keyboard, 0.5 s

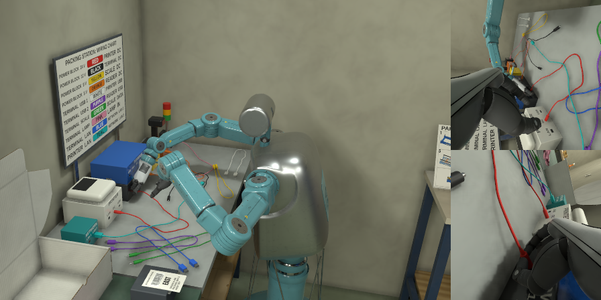R -345 952 1717, -40 91 7, -17 0 -99, 1, tips 19 34 106, 19 56 108, 6 45 63. L -207 765 1395, -56 82 15, -26 1 -97, 17, tips 15 -25 125, 15 -69 126, 6 -43 74. Base. Camera 974, 2 40 92, 100 -4 0

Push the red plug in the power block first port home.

R> d10 r33 s2 z12 thumb -1 -12 3 index -2 13 1 middle 0 -1 3 L> d26 f27 w84 i1 e19 j2 x1
